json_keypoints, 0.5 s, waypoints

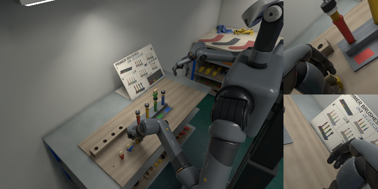R 476 -311 174, 1 0 -100, 94 35 0, 55, tips 16 10 124, 27 82 124, 6 82 124, -13 40 67. L 464 238 51, 1 -1 -100, -100 10 -1, 22, tips 17 -28 123, 25 -67 124, 6 -67 124, -13 -41 66. Camera 38 711 875, 48 -61 -63, -81 -58 -6
{"right": {"points": [474.9, -310.5, 293.7, 440.2, -324.0, 173.6, 510.9, -298.0, 173.9], "thumb": [16.5, 10.5, 123.6], "index": [26.8, 82.4, 124.5], "middle": [5.6, 82.3, 124.4], "ring": [-13.1, 40.0, 66.6]}, "left": {"points": [463.4, 239.6, 170.7, 443.1, 240.2, 50.6, 485.2, 236.1, 50.9], "thumb": [16.9, -28.1, 122.9], "index": [25.3, -66.9, 124.3], "middle": [5.6, -66.8, 124.0], "ring": [-13.2, -40.6, 66.1]}}

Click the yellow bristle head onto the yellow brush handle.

{"right": {"points": [475.0, -310.3, 294.0, 440.5, -323.9, 173.9, 510.8, -297.9, 174.1], "thumb": [16.5, 11.4, 123.9], "index": [26.4, 82.4, 124.5], "middle": [5.6, 82.6, 124.5], "ring": [-13.2, 39.8, 66.6]}, "left": {"points": [463.5, 239.3, 163.6, 449.7, 239.6, 43.5, 479.0, 236.5, 43.7], "thumb": [17.0, -33.1, 123.3], "index": [24.0, -56.5, 124.1], "middle": [5.6, -57.6, 123.8], "ring": [-13.1, -40.0, 66.6]}}
